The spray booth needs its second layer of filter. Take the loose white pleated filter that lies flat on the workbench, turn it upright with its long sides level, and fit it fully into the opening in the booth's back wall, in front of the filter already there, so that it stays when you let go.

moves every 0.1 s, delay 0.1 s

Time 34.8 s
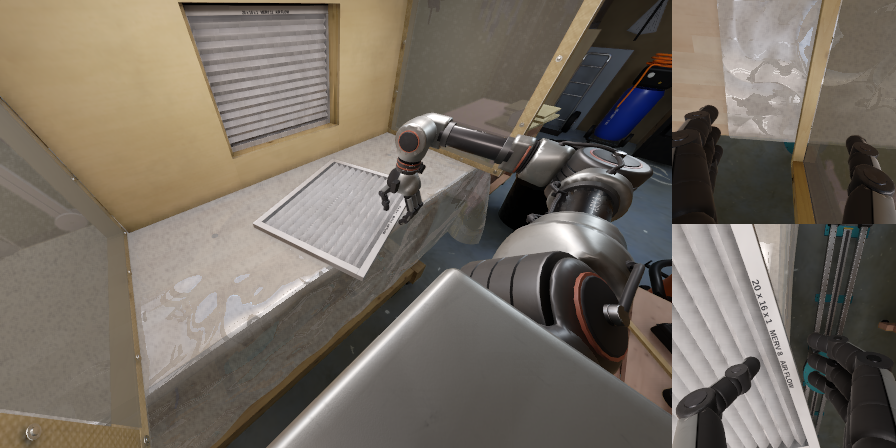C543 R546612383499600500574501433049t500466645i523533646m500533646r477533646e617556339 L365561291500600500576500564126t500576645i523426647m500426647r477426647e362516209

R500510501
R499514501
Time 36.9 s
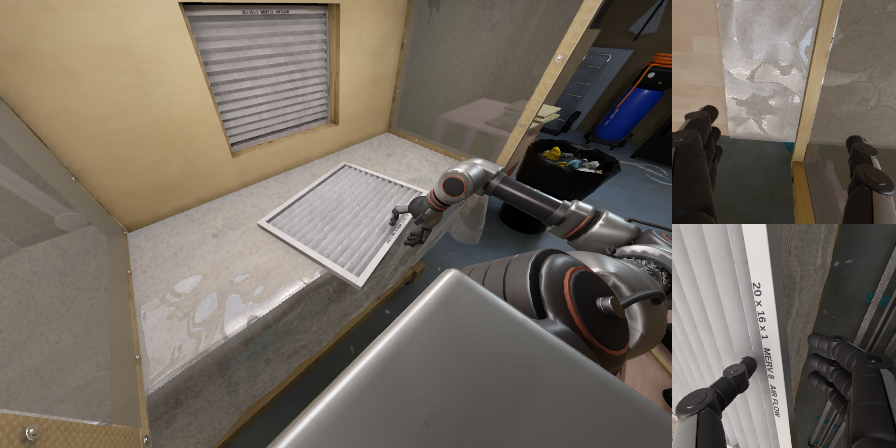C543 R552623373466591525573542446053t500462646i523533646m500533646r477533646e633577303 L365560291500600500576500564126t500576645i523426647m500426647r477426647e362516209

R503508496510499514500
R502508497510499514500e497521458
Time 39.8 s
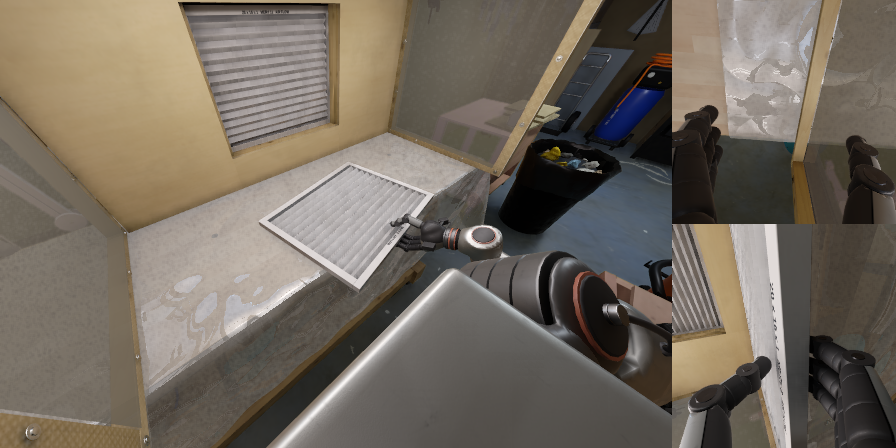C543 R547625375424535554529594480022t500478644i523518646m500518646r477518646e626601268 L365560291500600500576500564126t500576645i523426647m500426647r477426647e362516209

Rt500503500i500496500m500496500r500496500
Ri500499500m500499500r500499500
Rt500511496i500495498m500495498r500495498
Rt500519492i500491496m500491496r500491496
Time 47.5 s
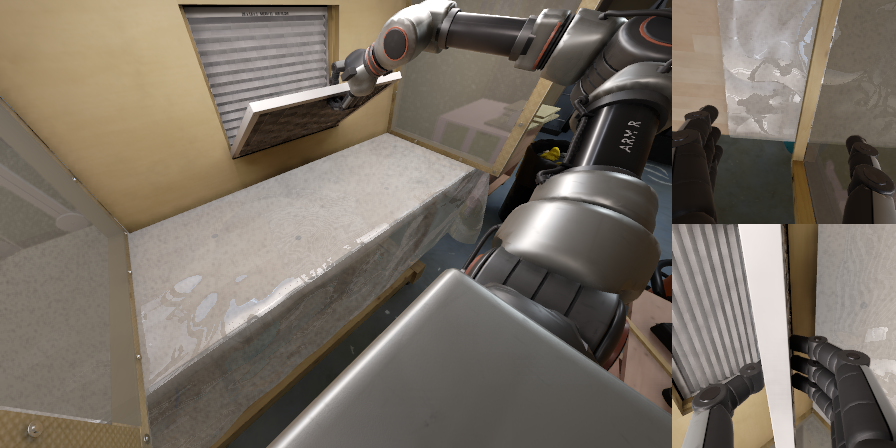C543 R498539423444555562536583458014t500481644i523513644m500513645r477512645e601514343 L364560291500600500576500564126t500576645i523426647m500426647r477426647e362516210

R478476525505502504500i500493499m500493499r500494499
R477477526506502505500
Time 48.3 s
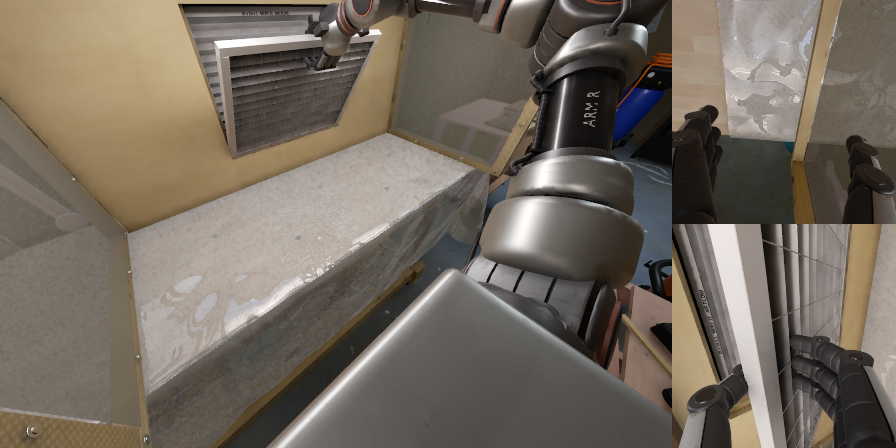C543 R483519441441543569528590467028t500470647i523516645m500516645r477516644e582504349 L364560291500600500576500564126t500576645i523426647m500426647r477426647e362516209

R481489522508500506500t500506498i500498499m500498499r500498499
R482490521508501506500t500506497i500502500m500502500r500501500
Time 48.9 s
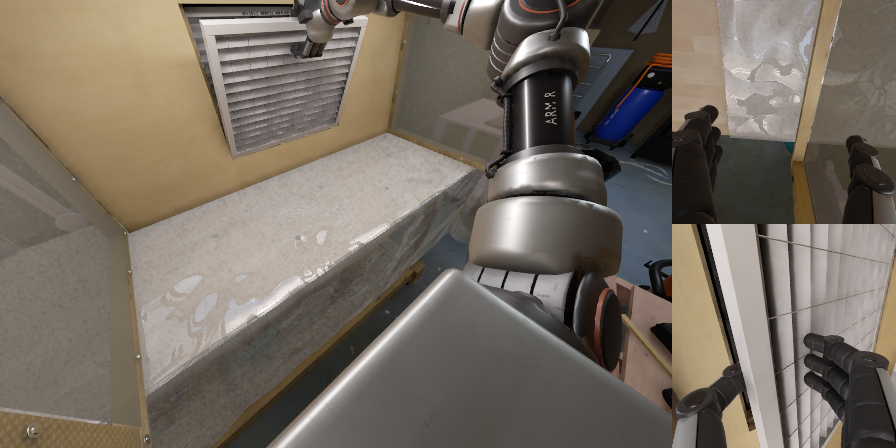C543 R473512453439535571522594474050t500462646i523530647m500529647r477529647e569505355 L364560291500600500576500564126t500576645i523426647m500426647r477426647e362516209

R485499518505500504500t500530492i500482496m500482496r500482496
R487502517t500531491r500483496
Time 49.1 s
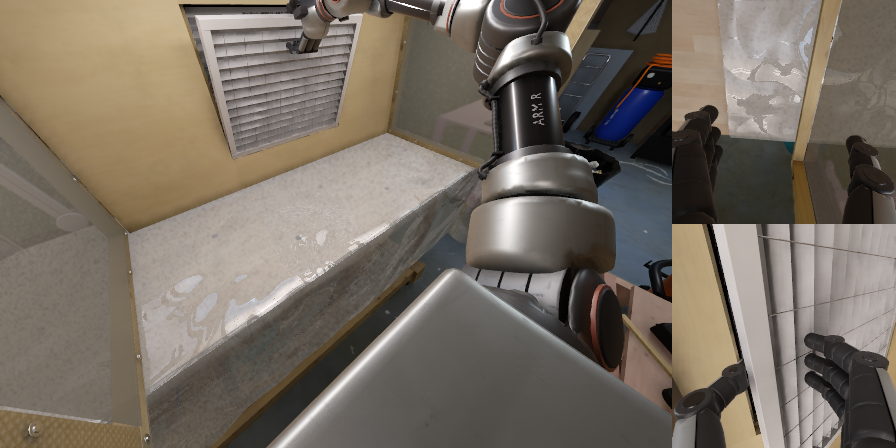C543 R470509456438532572520595475049t500461646i523528646m500528646r477528646e565507357 L364560291500600500576500564126t500576645i523426647m500426647r477426647e362516210

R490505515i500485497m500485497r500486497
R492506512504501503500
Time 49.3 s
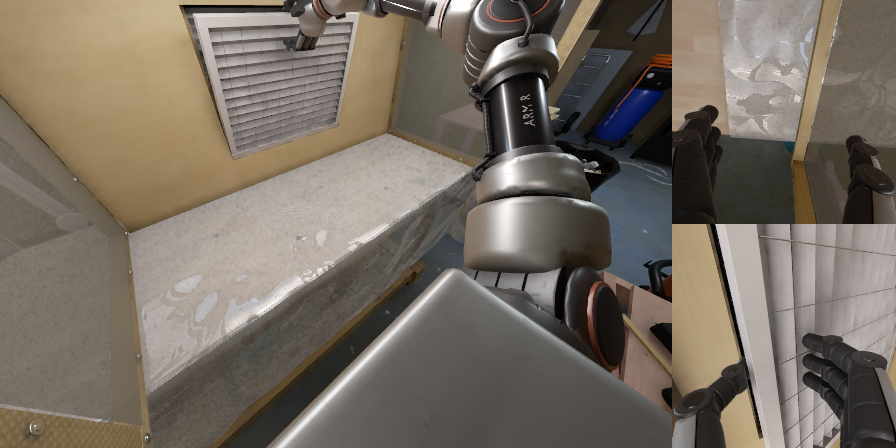C543 R469508458438533572521595475049t500461646i523527646m500527646r477527646e561508359 L364560291500600500576500564126t500576645i523426647m500426647r477426647e362516210

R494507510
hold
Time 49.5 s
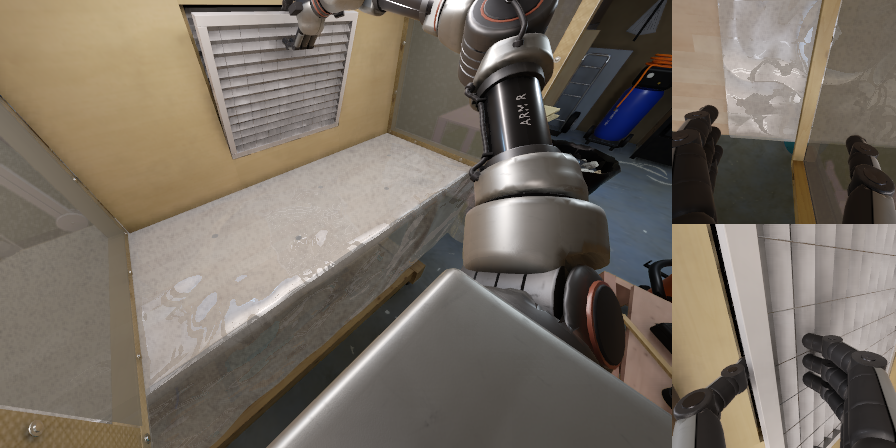C543 R468508458439533572521594475049t500460646i523527646m500527646r477527646e559508359 L364560291500600500576500564126t500576645i523426647m500426647r477426647e362516210

hold
R497502504503500502500t500531492i500486497m500486497r500487498
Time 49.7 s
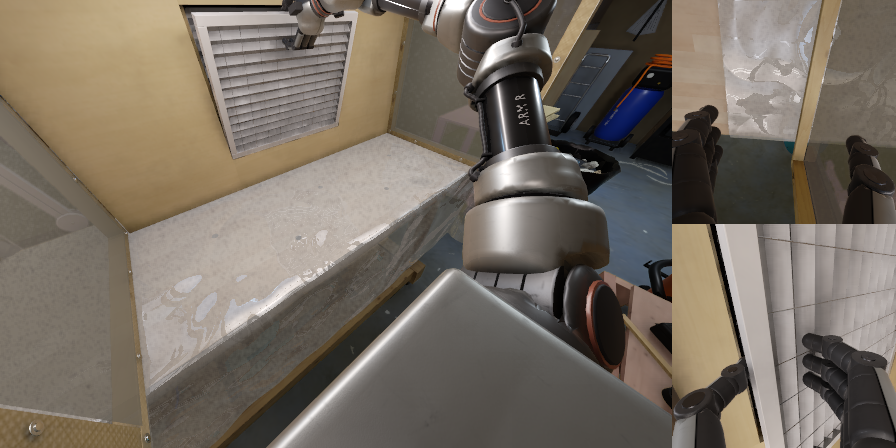C543 R468508459439533572521594474049t500460646i523527646m500527646r477527646e559508359 L364560291500600500576500564126t500576645i523426647m500426647r477426647e362516210

R499497500502500501500t500524494i500493499m500493499r500494499
R499494499504500503500t500507498i500505500m500506500r500506500
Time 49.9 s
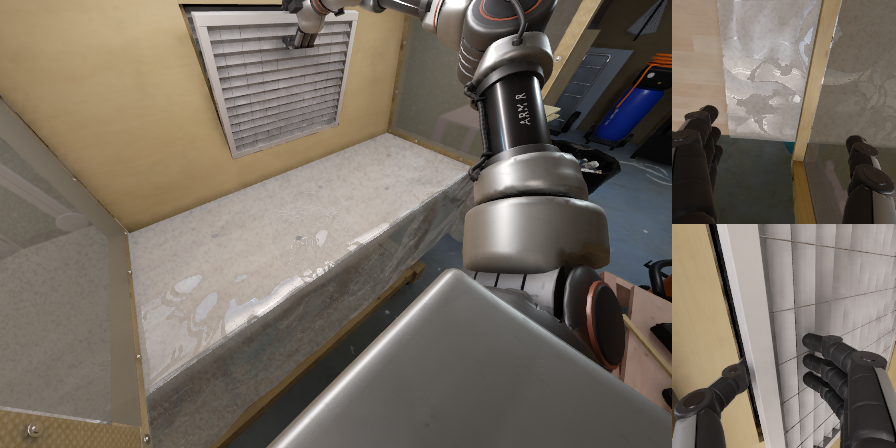C543 R468508458439535571523594473048t500462646i523528646m500528646r477527646e559507358 L365561291500600500576500564126t500576645i523426647m500426647r477426647e362516209

R499492499506500505500t500494499i500514500m500514500r500514500
R499490499508500507500t500491499i500515500m500515500r500515500
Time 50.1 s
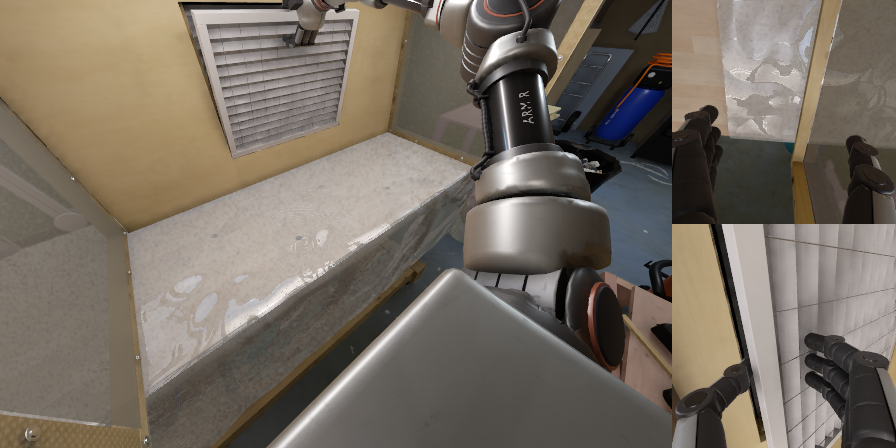C543 R469507457439534572522594474049t500464645i523531646m500531646r477531646e560506357 L365561291500600500576500564126t500576645i523426647m500426647r477426647e362516209

R501491498510500508500t500490500i500512500r500512500
R504496497512500509500t500495500i500505500m500505500r500505500
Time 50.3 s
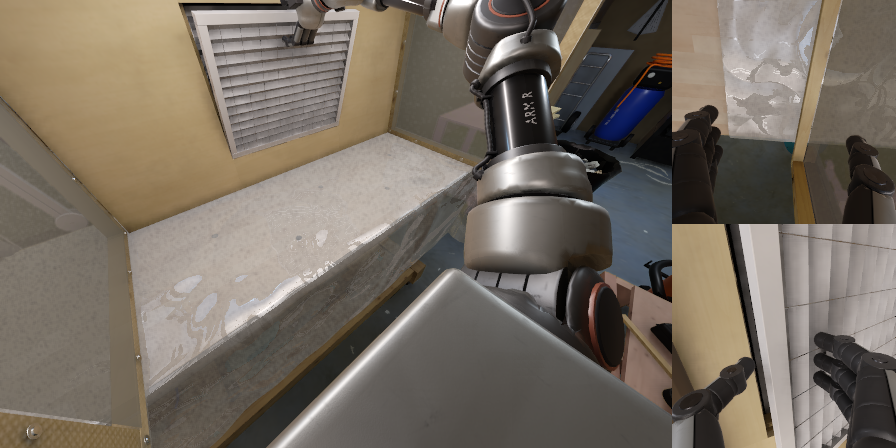C543 R468504457438526574517597480065t500458645i523541647m500541647r477541646e561506357 L365561291500600500576500564126t500576645i523426647m500426647r477426647e362516209

R506501496513500511500i500501500m500501500r500501500
R505503494513500511500i500499500
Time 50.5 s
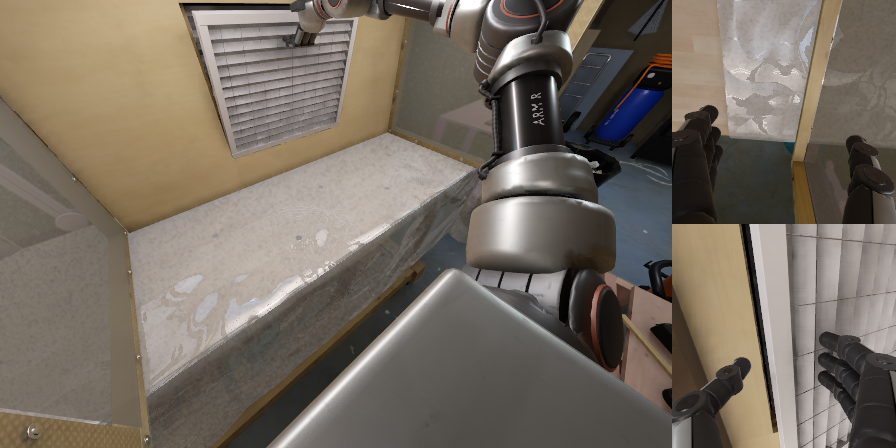C543 R469503456436515576510599489070t500456645i523544647m500543646r477544646e565506356 L365561291500600500576500564126t500576645i523426647m500426647r477426647e362516209

R502505492512499510500
R503508491512499510500
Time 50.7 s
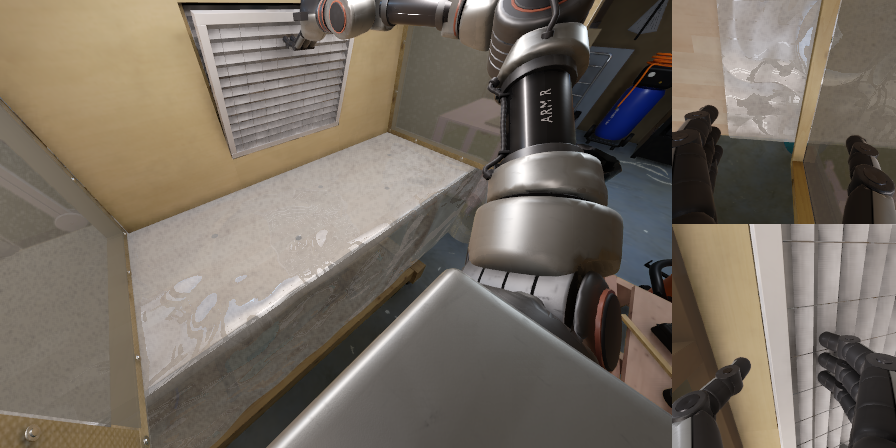C543 R470504455435502576501600499070t500456645i523544647m500543646r477544646e568504354 L364561291500600500576500564126t500576645i523426647m500426647r477426647e362516209

R506511493513500511500e489483490
R505519500511501509500e499510507
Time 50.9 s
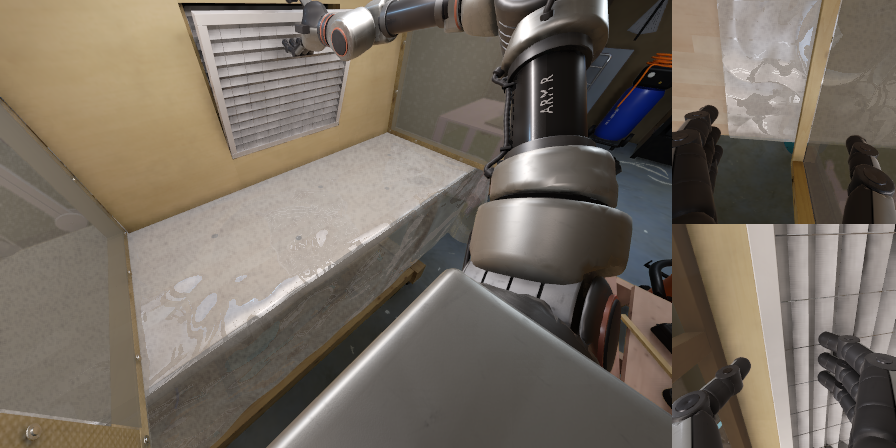C543 R471506453435489575493599508070t500455645i523543647m500543646r477543646e566497350 L365561291500600500576500564126t500576645i523426647m500426647r477426647e362516209

R501532508507501506500e502528519
R497539511e497529520
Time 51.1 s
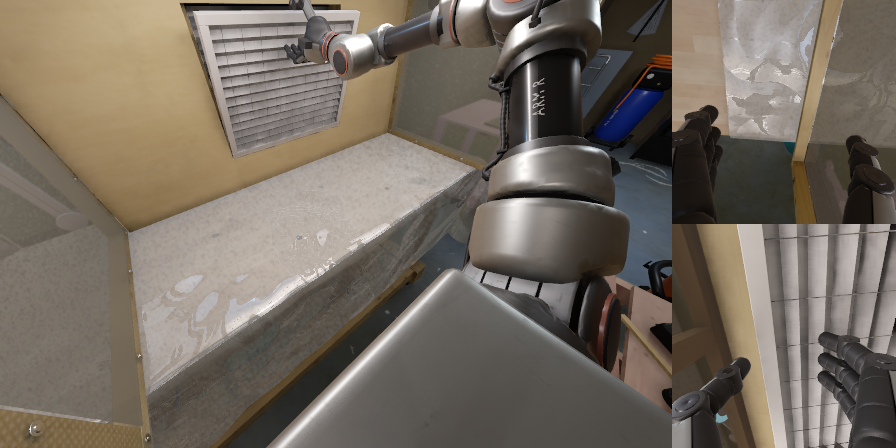C543 R472510453436480575487598515070t500455645i523543647m500543646r477543646e565499352 L365561291500600500576500564126t500576645i523426647m500426647r477426647e363516209

R494544510500500500500
R492544508499500499500
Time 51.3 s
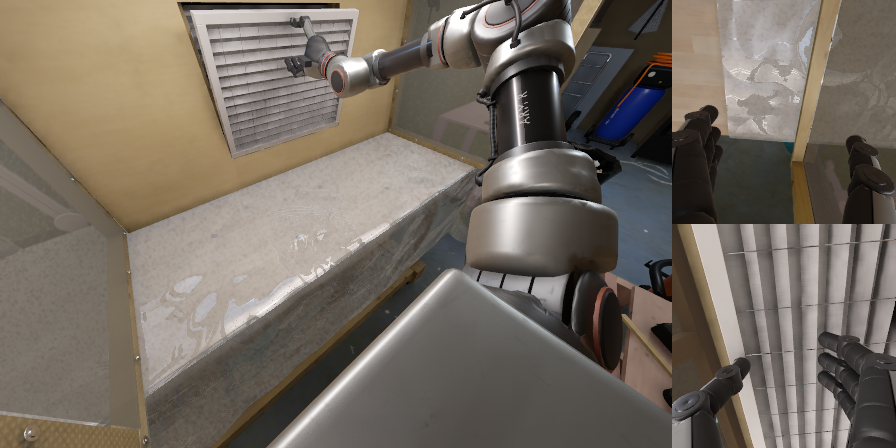C543 R470520455437479575486598516070t500455645i523543647m500543646r477543646e564505355 L365560291500600500576500564126t500576645i523426647m500426647r477426647e362516208

R492544507498500498500
R493545508497500498500
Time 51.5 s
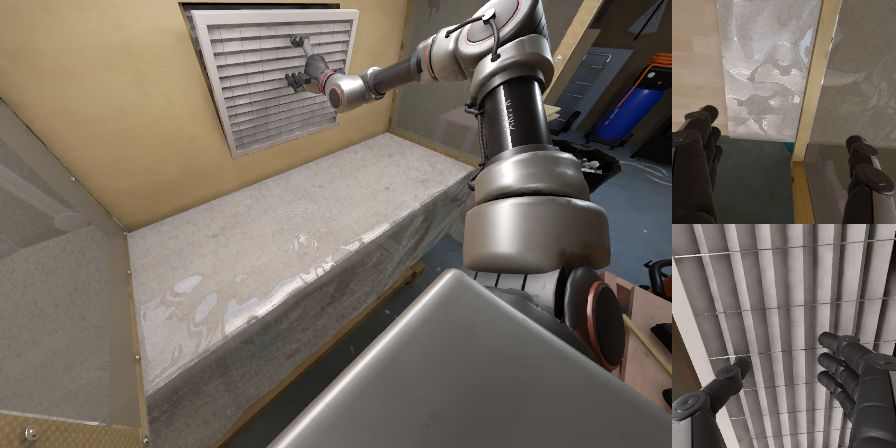C543 R469530457437480575487598515070t500455645i523543647m500543646r477543646e562510359 L365561291500600500576500564126t500576645i523426647m500426647r477426647e362516209

R494546510497500498500
R494546510497500497500
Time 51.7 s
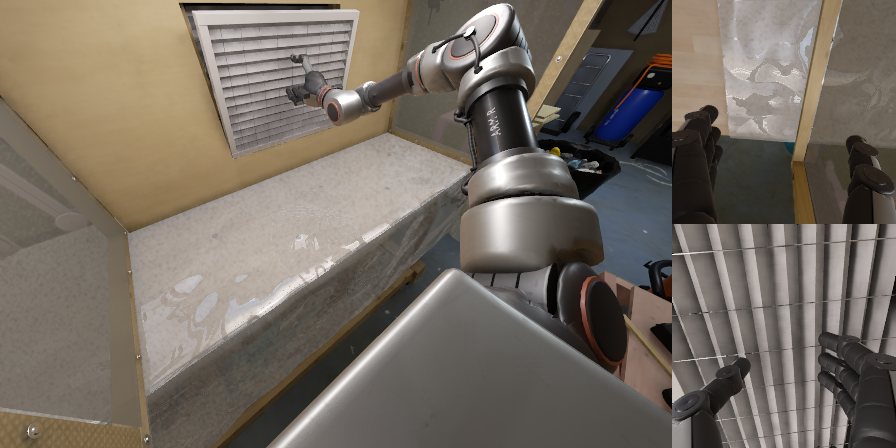C543 R467540459436483575489598513070t500455645i523543647m500543646r477543646e559514361 L365561291500600500576500564126t500576645i523426647m500426647r477426647e362516209

R493544508496500497500
R493529508496500497500
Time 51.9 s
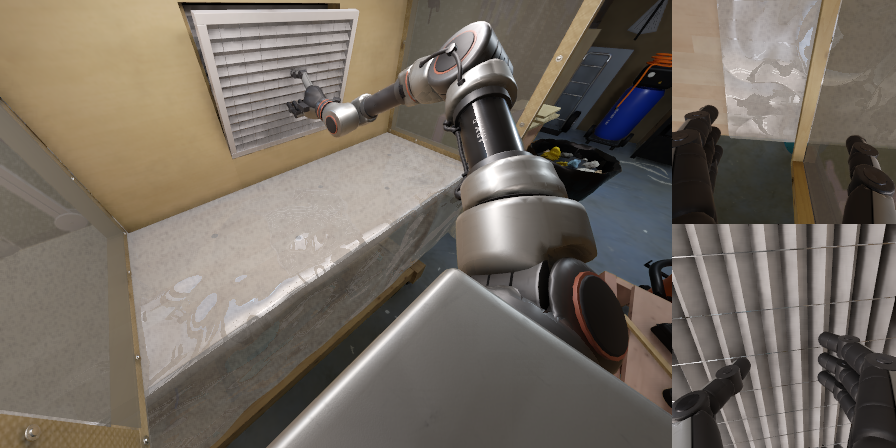C543 R466550461436486575491599511070t500455645i523543647m500543646r477543646e555518363 L365561291500600500576500564126t500576645i523426647m500426647r477426647e362516209

R493511509497500497500
R492502509497501497500
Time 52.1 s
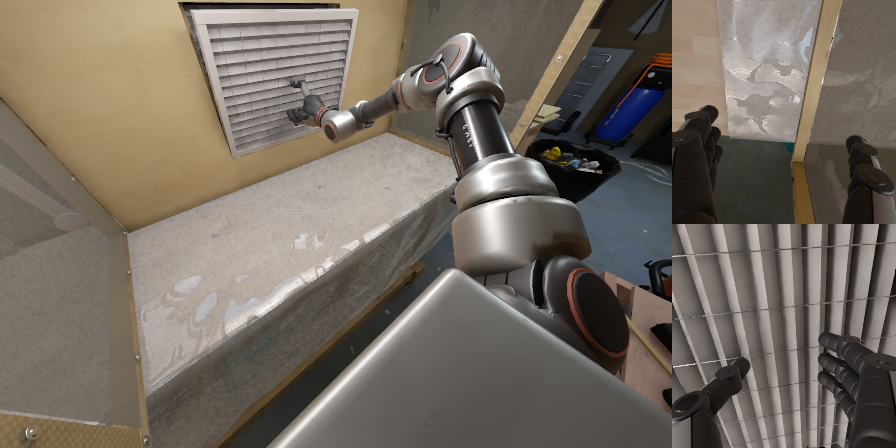C543 R464555463435489576493599508071t500455645i523543647m500543646r477543646e552522365 L365561291500600500576500564126t500576645i523426647m500426647r477426647e362516209

R491500510
R490501511497500498500t500502500
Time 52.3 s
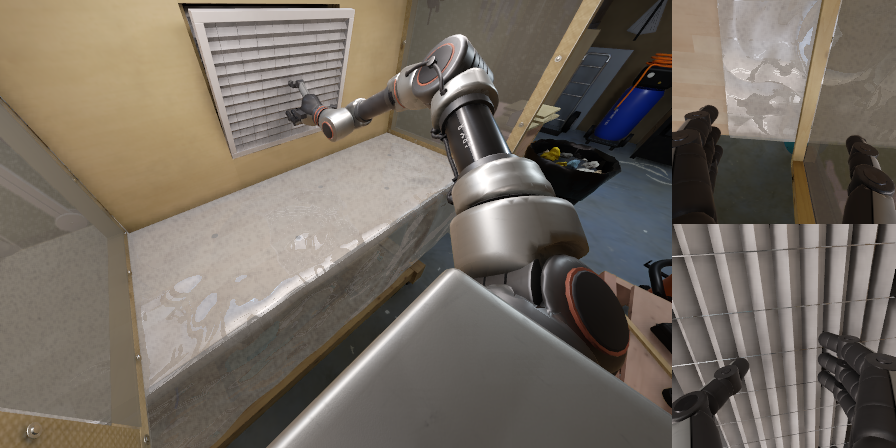C543 R462555465436491576494600507072t500454645i523543647m500543646r477543646e549522366 L364560291500600500576500564126t500576645i523426647m500426647r477426647e362516209

R490500511497500498500
R492499510498500498500t500503501
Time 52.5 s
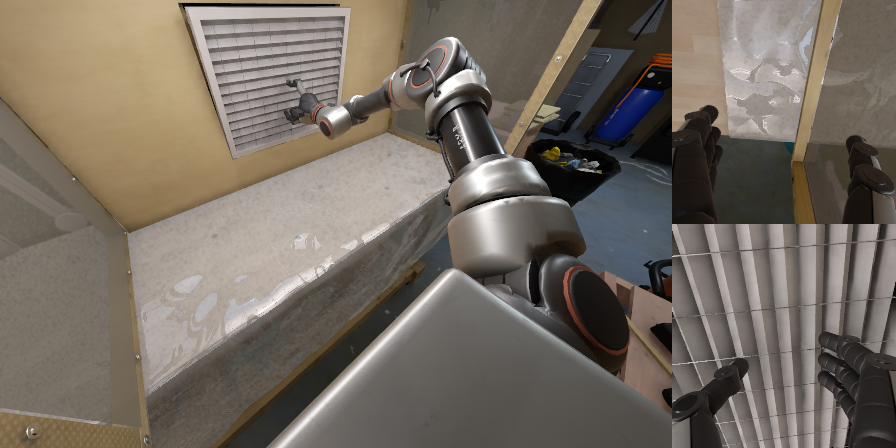C543 R461555467435493576495600505072t500454645i523543647m500543646r477543646e547523366 L365561291500600500576500564126t500576645i523426647m500426647r477426647e362516209

R492500509498500498500
R492500509497500498500t500504501e492505501
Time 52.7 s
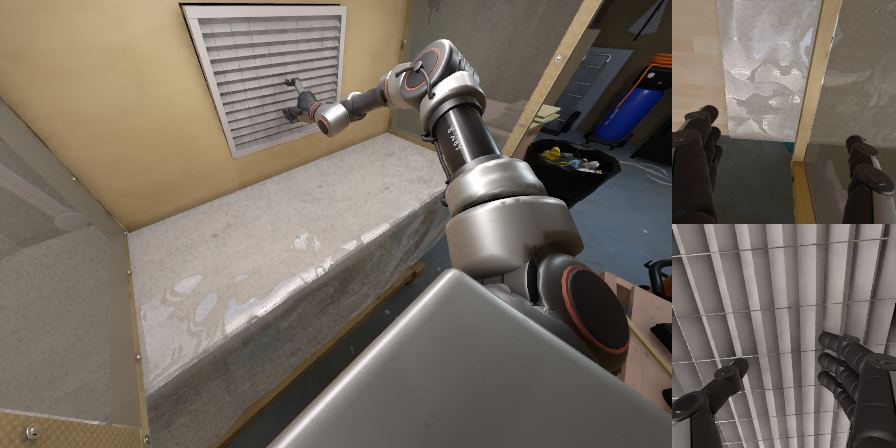C543 R459555469435494576496600504072t500454645i523543647m500543646r477543646e545524366 L365561291500600500576500564126t500576645i523426647m500426647r477426647e362516209

R492500509497500498500e494507502
R493500509498501498500t500502500
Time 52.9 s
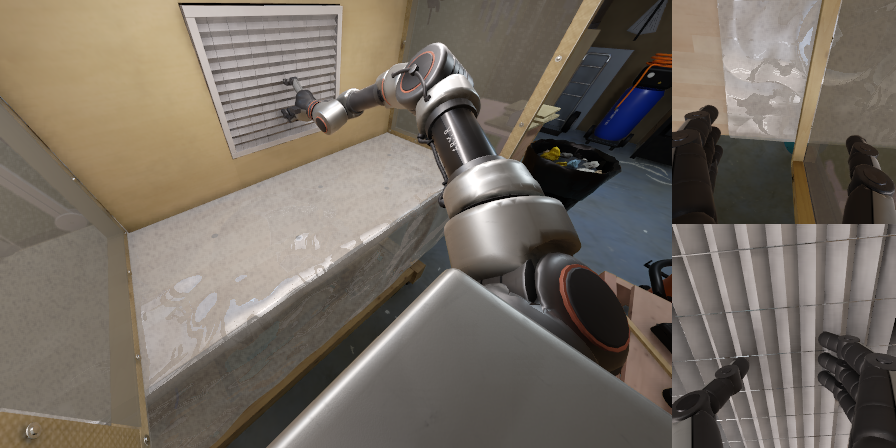C543 R457555471435497576497600502071t500455645i523543646m500543646r477543646e543525366 L365560291500600500576500564126t500576645i523426647m500426647r477426647e362516209

R493499509
R493499509500500499500
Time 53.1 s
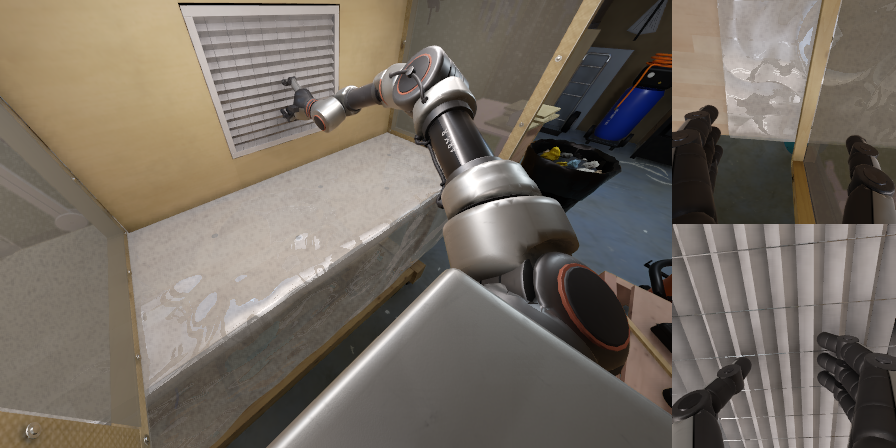C543 R456555472436499577499600501068t500456645i523542646m500542646r477543646e541526367 L365560291500600500576500564126t500576645i523426647m500426647r477426647e362516209

R492499510i500501501
R491500511t500499500
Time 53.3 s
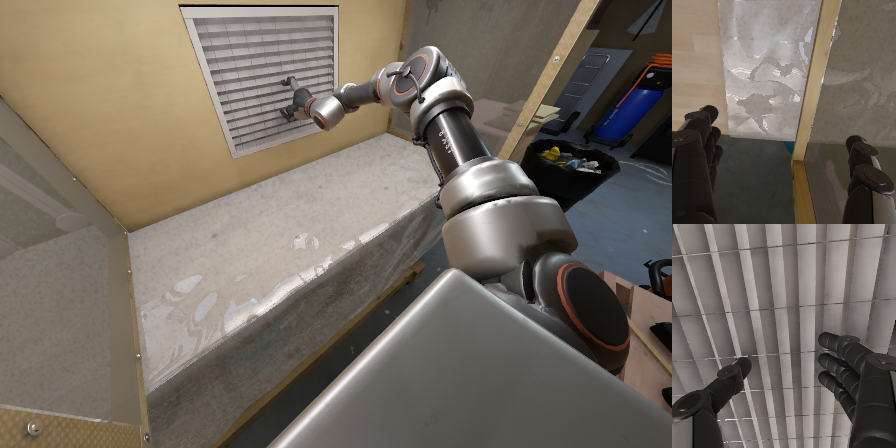C543 R456555473435500576500600500069t500457645i523543646m500544646r477544646e540526368 L364560291500600500576500564126t500576645i523426647m500426647r477426647e362516210

R491501512t500498500i500500501m500499501r500498501
hold
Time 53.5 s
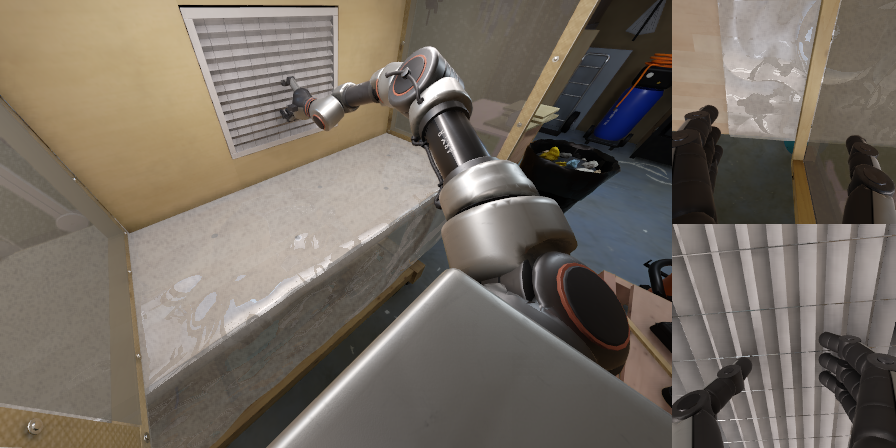C543 R455555473435500576500600500069t500457645i523544646m500544646r477545646e539526368 L364560291500600500576500564126t500576645i523426647m500426647r477426647e361516210

R491501512501500501500t500497500r500497501
Rm500498501
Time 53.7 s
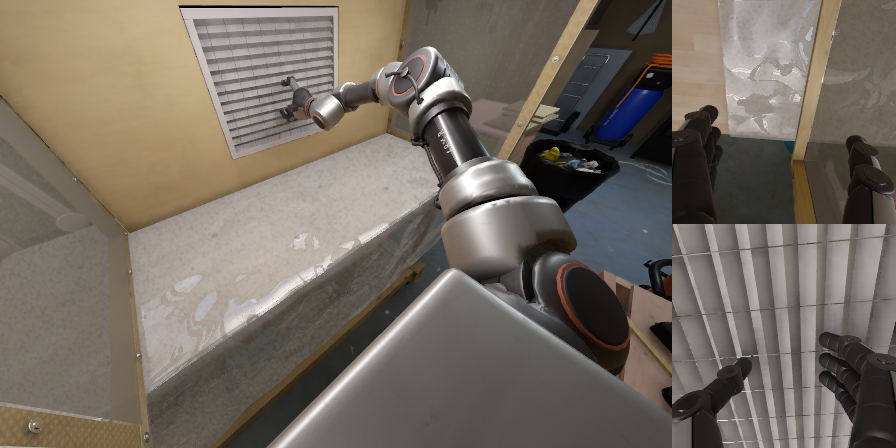C543 R456555473435500576500600500069t500457645i523544646m500544646r477545646e539526368 L364560291500600500576500564126t500576645i523426647m500426647r477426647e361516210

Rt500496500r500496501
hold
R492501509t500496501
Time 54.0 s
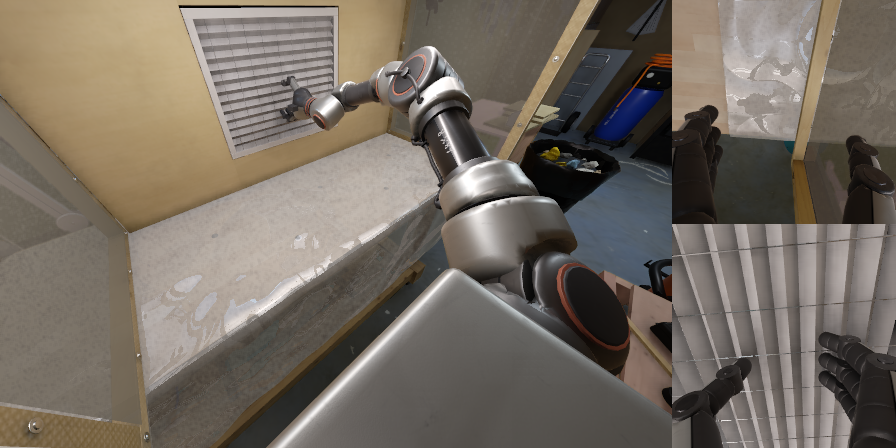C543 R456555473435501576501600499069t500457644i523543646m500544646r477544646e539526368 L364560291500600500576500564126t500576645i523426647m500426647r477426647e361516210

R495501505i500500501r500496501
R502501498t500496501i500500501m500498501
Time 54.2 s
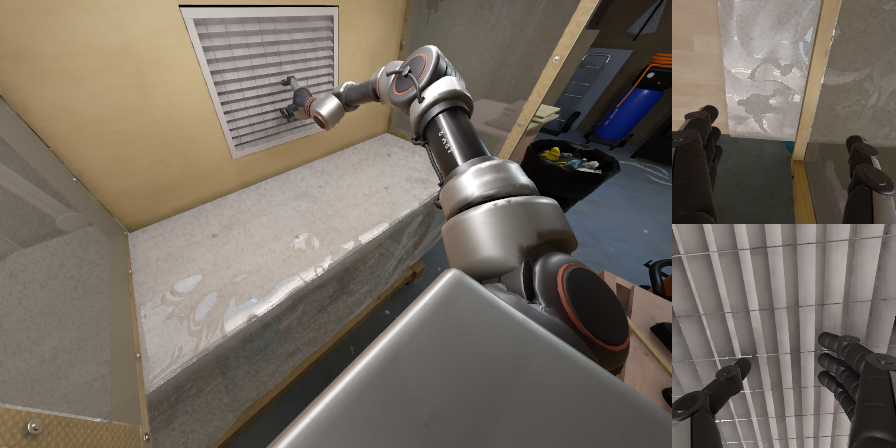C543 R456555473435501576501600499069t500456644i523542646m500543646r477543646e539526367 L364560291500600500576500564126t500576645i523426647m500426647r477426647e362516210

R510500488i500501501r500497501
R519499477t500501500m500501500r500501500
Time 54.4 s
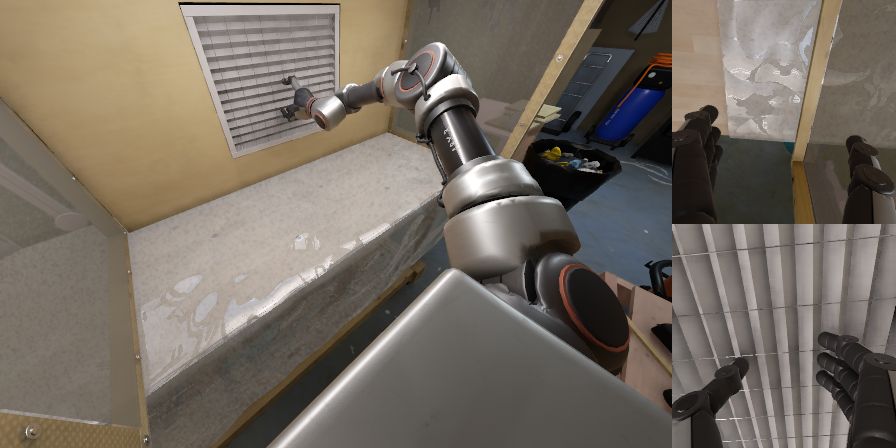C543 R458556470436500576500600500071t500453645i523543647m500542647r477541647e543525366 L365561291500600500576500564126t500576645i523426647m500426647r477426647e363516209

R526497470
R528498468t500502500
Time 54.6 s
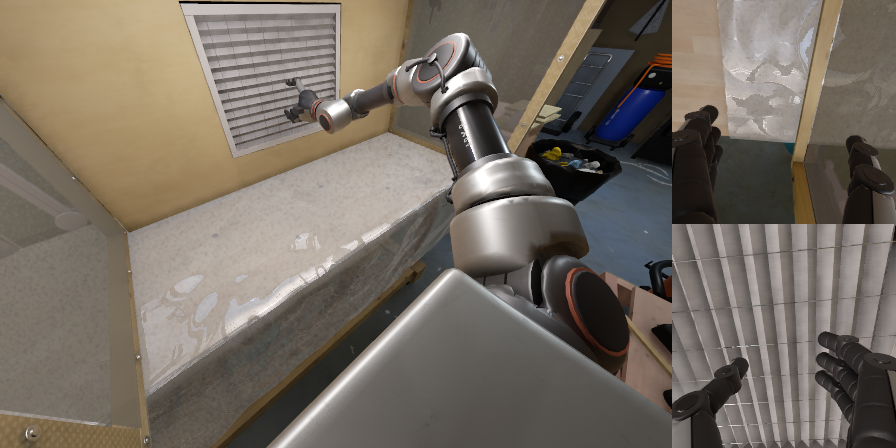C543 R463555465436499577500600501071t500453645i523543647m500542647r477541647e550522365 L365561291500600500576500564126t500576645i523426647m500426647r477426647e363516209

R525500470
R521501473
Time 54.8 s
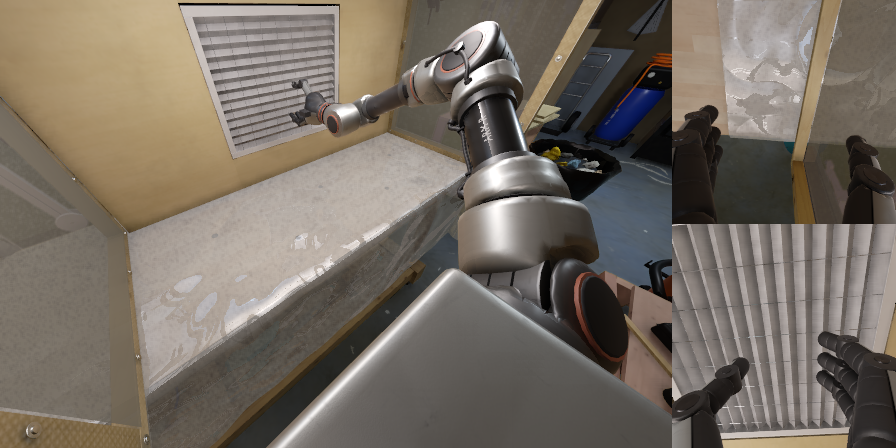C543 R468555458436499577499600501071t500454645i523543647m500543647r477542647e557519364 L364560291500600500576500564126t500576645i523426647m500426647r477426647e362516209

R519500476
R515500482
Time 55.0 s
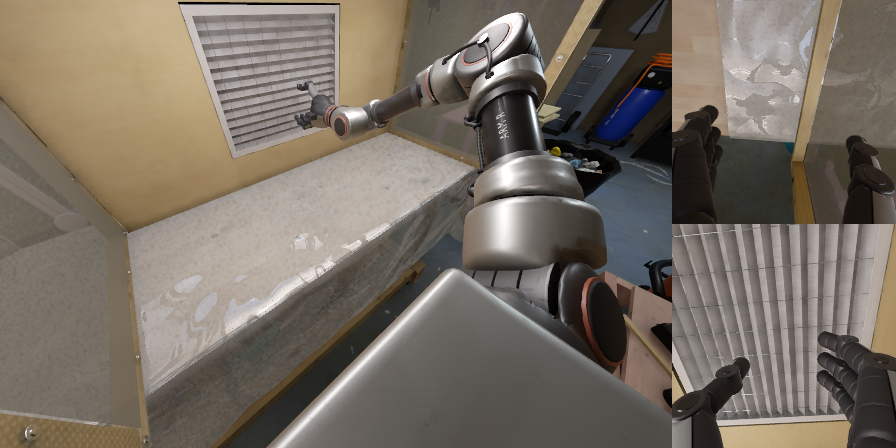C543 R473556452436499577499600501071t500455645i523543647m500543647r477542647e565516361 L365561291500600500576500564126t500576645i523426647m500426647r477426647e362516209

R510500488
R504500494
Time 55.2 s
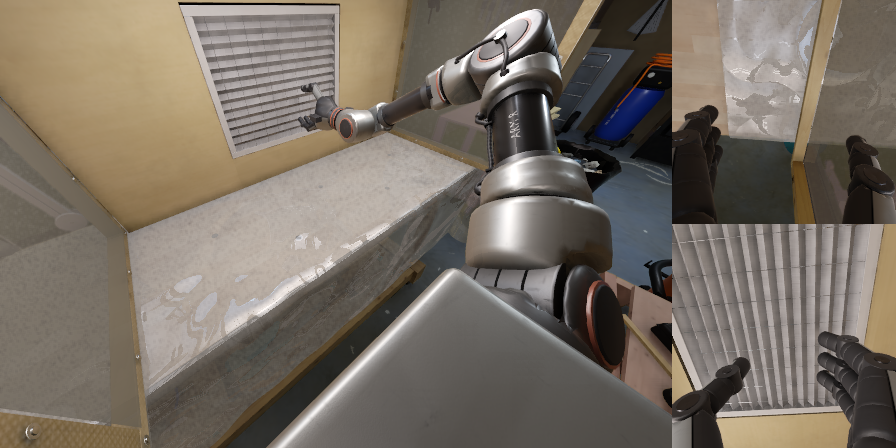C543 R476555449436499577499600501071t500455645i523543647m500543647r477542647e570515360 L365560291500600500576500564126t500576645i523426647m500426647r477426647e362516209

hold
hold
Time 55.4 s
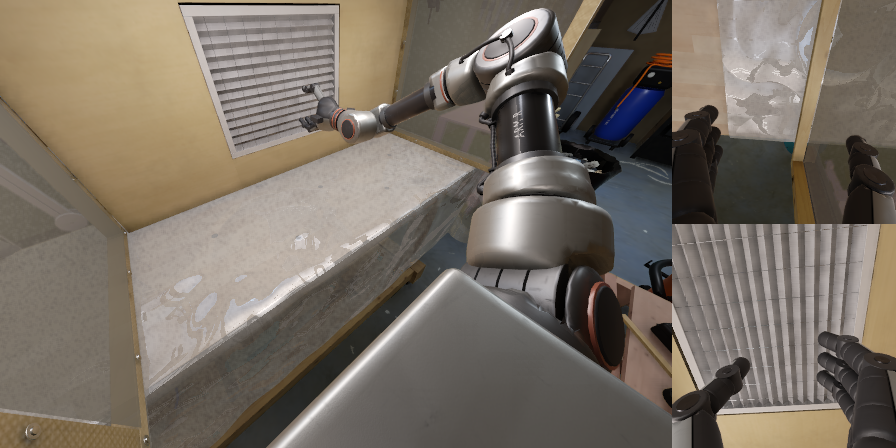C543 R477555448436499577499600501071t500455645i523543647m500543647r477542647e571515359 L365560291500600500576500564126t500576645i523426647m500426647r477426647e362516209

hold
hold
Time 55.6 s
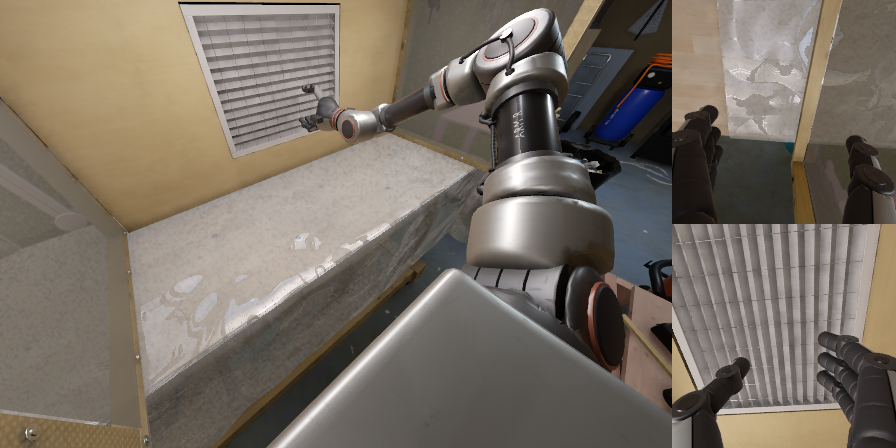C543 R477556448436499576499600501071t500455645i523543647m500543647r477542647e572515359 L365561291500600500576500564126t500576645i523426647m500426647r477426647e362516209

hold
hold
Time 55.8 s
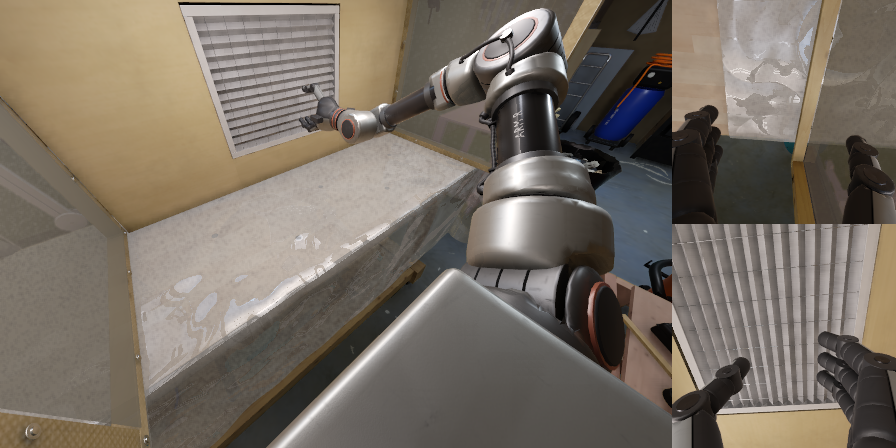C543 R477555448436499576499600501071t500455645i523543647m500543647r477542647e572515359 L365560291500600500576500564126t500576645i523426647m500426647r477426647e362516209

hold
hold
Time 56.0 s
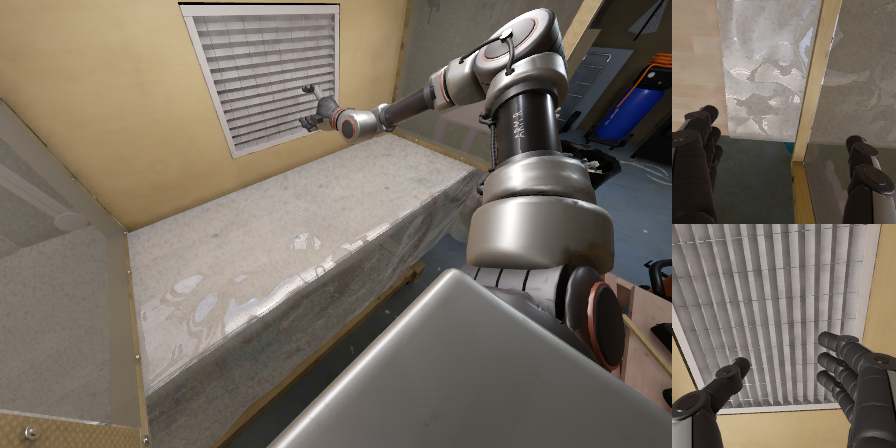C543 R477555448436499576499600501071t500455645i523543647m500543647r477542647e572515359 L365560291500600500576500564126t500576645i523426647m500426647r477426647e362516209

hold
hold
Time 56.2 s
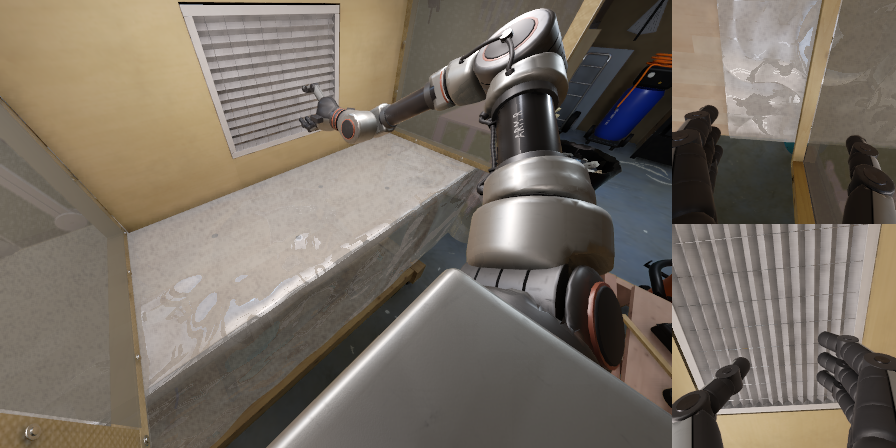C543 R477555448436499576499600501071t500455645i523543647m500543647r477542647e572515359 L365560291500600500576500564126t500576645i523426647m500426647r477426647e362516209

hold
hold
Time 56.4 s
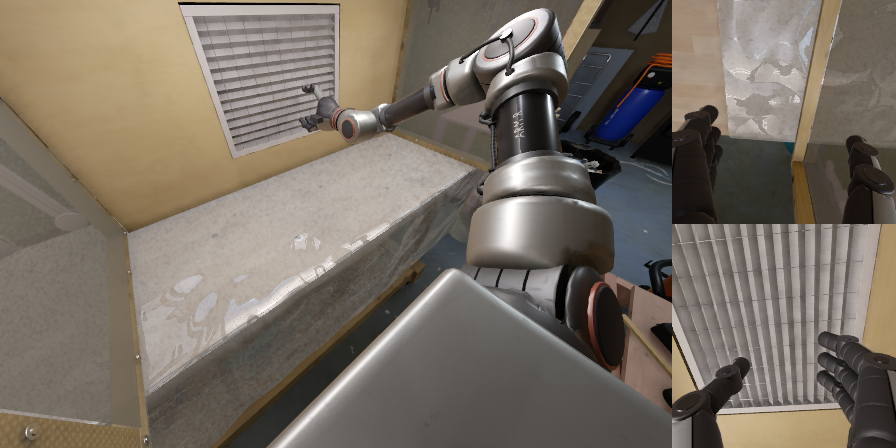C543 R477555448436499576499600501071t500455645i523543647m500543647r477542647e572515359 L365560291500600500576500564126t500576645i523426647m500426647r477426647e362516209

done
